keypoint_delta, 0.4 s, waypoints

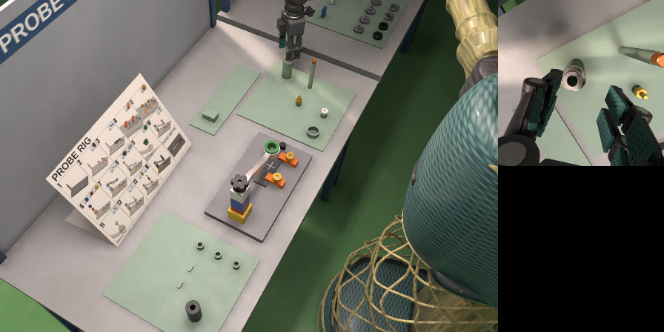R 151 1136 1250, -1 100 0, 31 0 -95, 53. Base. Camera 1281, 1 83 56, 100 -1 0

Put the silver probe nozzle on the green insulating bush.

R502519514503500503498501502 B500500500
